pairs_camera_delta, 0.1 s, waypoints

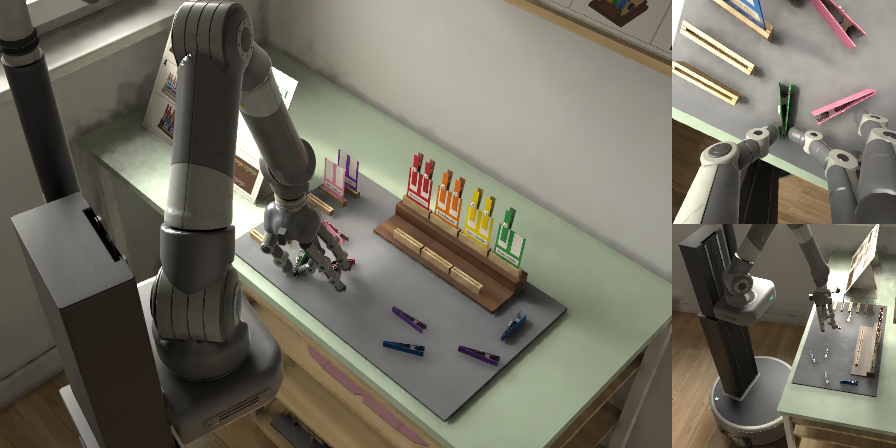R -84 85 1823, 2 72 69, 96 18 -22, 12, tips 0 -19 176, 30 99 174, 0 16 178, -30 106 171. Base. Camera 1361, 0 -72 -69

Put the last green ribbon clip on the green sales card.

position x=+0 y=-4 z=-4 rotation rx=-0.4 ry=+0.5 rz=+0.5 grip=+12 thumb thumb_x=+0 thumb_y=-6 thumb_z=+0 index index_x=+0 index_y=+16 index_z=-10 middle middle_x=+0 middle_y=+6 middle_z=+0 ring ring_x=+0 ring_y=+15 ring_z=-11 | base forward=+0 left=+0 turn_left=+0.0
